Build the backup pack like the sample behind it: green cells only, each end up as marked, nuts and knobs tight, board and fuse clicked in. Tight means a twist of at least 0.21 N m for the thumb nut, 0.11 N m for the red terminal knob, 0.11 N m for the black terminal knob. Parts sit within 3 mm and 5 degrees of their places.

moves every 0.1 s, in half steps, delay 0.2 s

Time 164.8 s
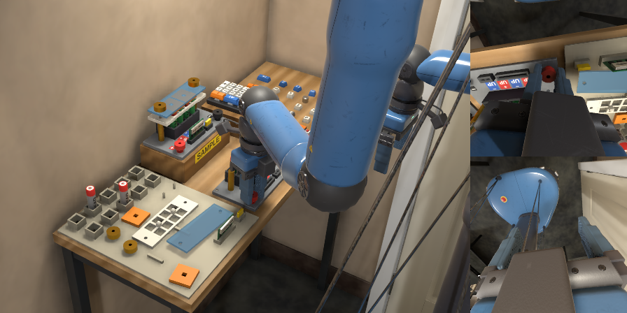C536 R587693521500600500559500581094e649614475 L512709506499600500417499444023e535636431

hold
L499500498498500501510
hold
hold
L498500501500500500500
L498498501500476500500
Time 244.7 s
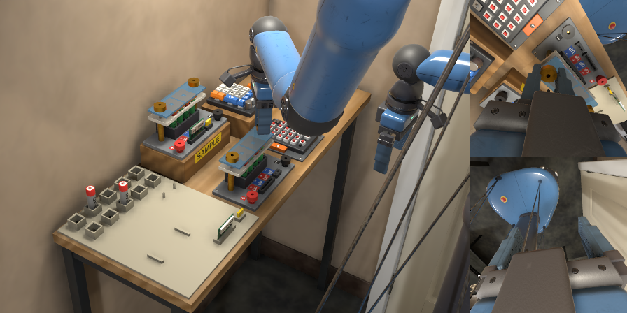C536 R587693521500600500559500581094e649614475 L518690545500600501491501400027e531625466

L501502497500610500510
L501502497498610501509
L501502497500600500500
L499502498500562500500
L499502498500514500500
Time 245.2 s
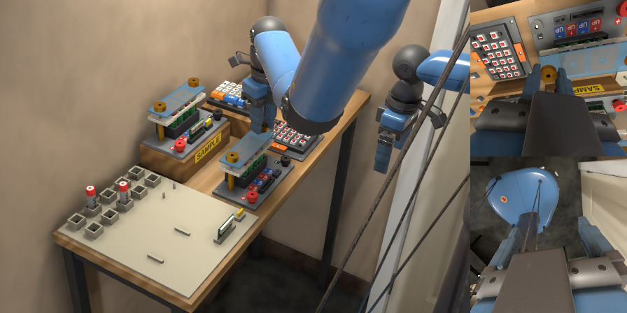C536 R587693521500600500559500581094e649614475 L518690545500600501411501455027e531625466

L500498500500458500500
L500498500500412500500
L501500502500394500500
L500500500500392500500
L500498500500392500500
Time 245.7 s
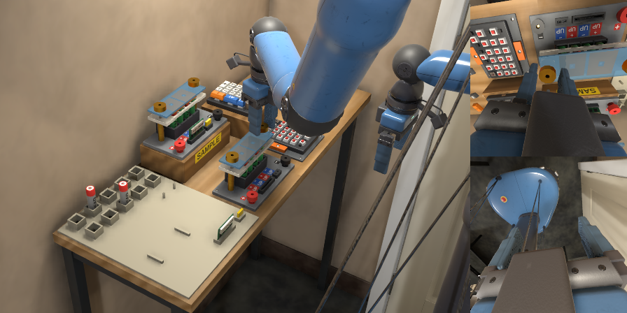C536 R587693521500600500559500581094e649614475 L518691545500600500439500420036e531625466

L500498500500390500500
L500500500500390500500
L500500500502392499500
L500500500502392499500
L500500500499392498500
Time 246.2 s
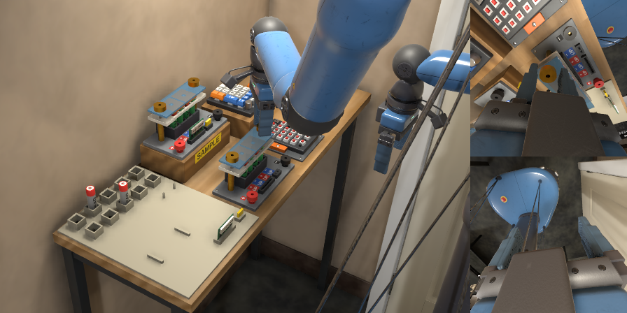C536 R587693521500600500559500581094e649614475 L518690545500600501538501408036e531626466

L500500500499392498500
L500498500500392500500
L500500500500390500500
L502500499500392500500
L500500500500392500500
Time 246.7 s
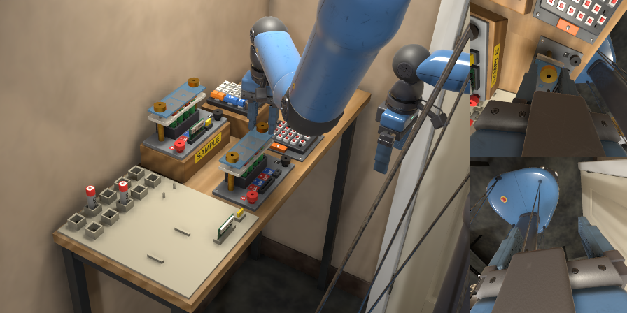C536 R587693521500600500559500581094e649614475 L518690545500600501599500487036e531625466

L500500500502392499500
L500498500502392499500
L499498498499392498500
L500500500499392498500
L500500500500390500500
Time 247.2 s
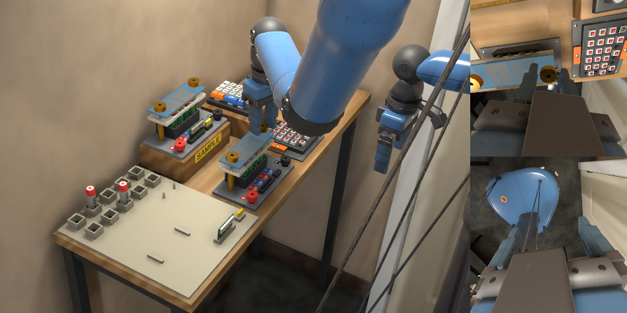C536 R587693521500600500559500581094e649614475 L518690545500600500562500578036e531625466

L500500500502392499500
L500500500502392499500
L500500500500392500500
L500498500500392500500
L500498500500392500500
